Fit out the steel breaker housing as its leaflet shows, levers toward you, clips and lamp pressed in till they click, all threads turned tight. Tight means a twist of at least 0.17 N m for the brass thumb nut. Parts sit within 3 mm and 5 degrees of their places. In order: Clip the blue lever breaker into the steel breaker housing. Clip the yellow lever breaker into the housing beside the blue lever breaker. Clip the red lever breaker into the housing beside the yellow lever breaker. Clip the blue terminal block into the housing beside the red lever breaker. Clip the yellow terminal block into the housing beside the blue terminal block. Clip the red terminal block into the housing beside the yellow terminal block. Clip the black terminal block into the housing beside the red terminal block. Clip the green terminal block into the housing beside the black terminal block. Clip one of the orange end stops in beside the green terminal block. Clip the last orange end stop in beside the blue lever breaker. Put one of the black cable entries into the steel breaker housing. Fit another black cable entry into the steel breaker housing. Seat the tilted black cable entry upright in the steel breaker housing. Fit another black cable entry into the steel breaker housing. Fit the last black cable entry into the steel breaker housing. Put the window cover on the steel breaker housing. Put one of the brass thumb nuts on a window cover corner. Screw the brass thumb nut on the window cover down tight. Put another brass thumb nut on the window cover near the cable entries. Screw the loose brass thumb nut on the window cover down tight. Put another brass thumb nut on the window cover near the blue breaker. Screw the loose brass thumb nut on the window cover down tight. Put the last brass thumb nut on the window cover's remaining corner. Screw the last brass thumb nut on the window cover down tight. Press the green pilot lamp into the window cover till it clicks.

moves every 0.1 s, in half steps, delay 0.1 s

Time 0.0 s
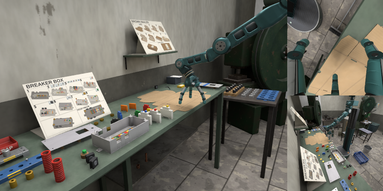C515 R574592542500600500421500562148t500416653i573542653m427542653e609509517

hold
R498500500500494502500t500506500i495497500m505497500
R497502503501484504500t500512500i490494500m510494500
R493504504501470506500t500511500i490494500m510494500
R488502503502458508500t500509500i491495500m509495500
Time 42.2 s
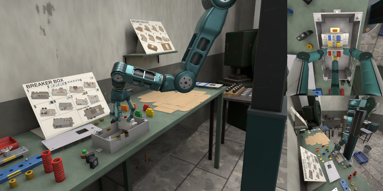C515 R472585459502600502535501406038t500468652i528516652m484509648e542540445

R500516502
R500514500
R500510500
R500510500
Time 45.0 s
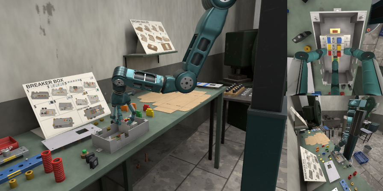C515 R473588459502600502535501406043t500466651i531518651m482510648e543540445

R500466500m499501501
R499450504500502500500i500500501m492505503
R492440514502504498500t500500501m490506504
R484444542503510495500t500499501m493504503
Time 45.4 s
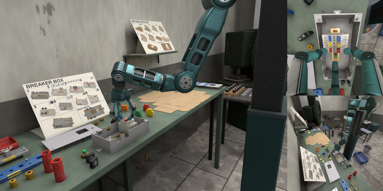C515 R472580460502600502534502406047t500466651i531518651m478513650e540539445

R473452572506516491500t500503500i495497499m502499500
R468464596508520488500t500499501i501500501m498501501
R464470607510522488500t500504499i496498499m503498499
R466466609510522490500t500500501i500500501m496502501
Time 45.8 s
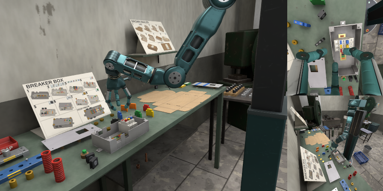C515 R467571476509599506523504403048t500466652i529517652m474515652e527531452

R469456604509522492500
R472456597509520492500
R477464588507518493500t500499500
R480472573507514495500
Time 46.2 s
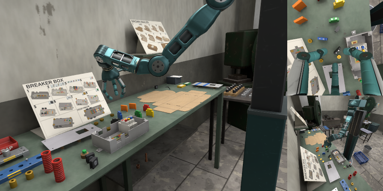C515 R461562498517598510508509401050t500467653i529517652m472516652e514518462

R485476560506512497500
R490482543504508497500
R496486529504506499500
R496492513
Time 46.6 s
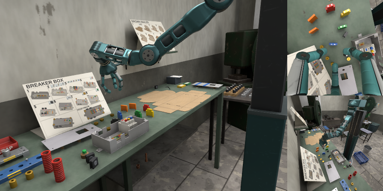C515 R458558509521597511501511401050t500466653i529517652m471517652e509510467

R499498504
hold
hold
R500504500
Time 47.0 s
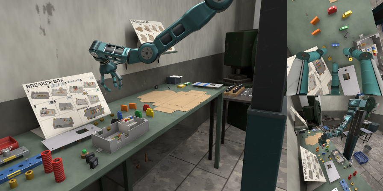C515 R458557510521597512499512401050t500466653i529517652m471517652e509510467

R500516500e500514500
R500532498e500530500
R500544498e500542500
R500550500e500544500
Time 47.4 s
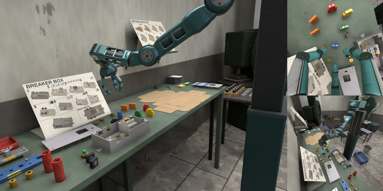C515 R458563510521597512500512401050t500466653i529517652m471517652e509515467

R500548500e500542500
R500542500e500540500
R500540500e498540500
R500540500e498540500
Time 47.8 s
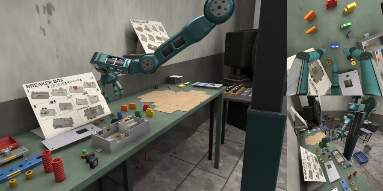C515 R458573510521597512500512401050t500466653i529517652m471517652e509524467

R500540500e500540500
R500536500e500540500
R500534500e500540500
R502524500e498536500
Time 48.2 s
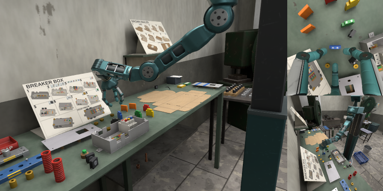C515 R458581510521597512500512401050t500466653i529517652m471517652e509532467

Re498520500
R500500500
R500500500
hold
